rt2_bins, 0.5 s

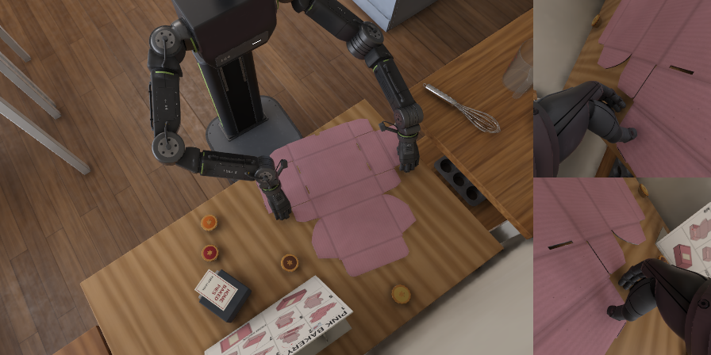R 563 -140 796, -14 -10 -99, 99 8 -15, 39, tips 13 13 104, 17 65 105, 3 66 105, -10 66 102, -23 68 92. L 643 306 796, -9 14 -99, -90 42 14, 39, tips 13 -13 105, 17 -65 105, 3 -66 105, -10 -66 102, -23 -68 92. Base. Camera 958 -293 2122, -36 12 -93, 51 86 -9

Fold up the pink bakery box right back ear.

0 118 137 131 128 128 129 129 128 128 128 128 128 128 128 128 128 128 128 128 128 128 128 114 117 130 128 128 129 129 128 128 128 129 128 128 128 128 128 128 128 128 128 128 128 128 128 128
